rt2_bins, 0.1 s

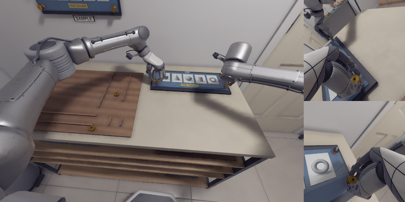R 710 -335 49, 0 1 -100, 64 -77 -1, 17, tips 16 34 134, 25 68 135, 6 67 135, -11 47 60. L 702 52 48, -1 0 -100, 18 98 0, 17, tips 16 -34 134, 26 -66 135, 6 -68 135, -11 -47 60. Base. Camera 134 8 510, 66 7 -75, 11 -99 0

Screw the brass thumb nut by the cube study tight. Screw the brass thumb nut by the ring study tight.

0 128 129 128 128 128 109 247 128 124 128 128 130 128 128 130 128 128 128 128 128 128 128 128 129 110 246 128 132 129 128 126 128 128 126 128 128 128 128 128 128 128
